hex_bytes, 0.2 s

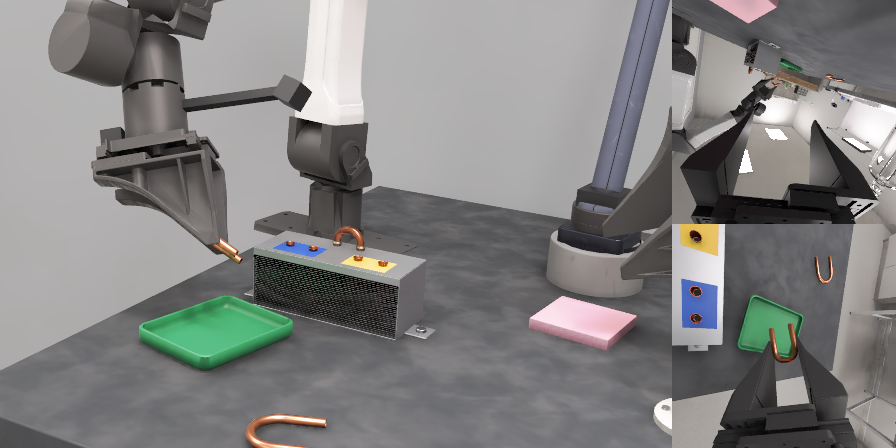R -93 264 796, 17 82 -55, -14 -53 -84, 31. L 248 241 741, -97 24 9, -6 13 -99, 75. Camera 351, 1 30 95, 100 -4 0

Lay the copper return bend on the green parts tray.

7818288D99038F8B22B88800800800800800800000
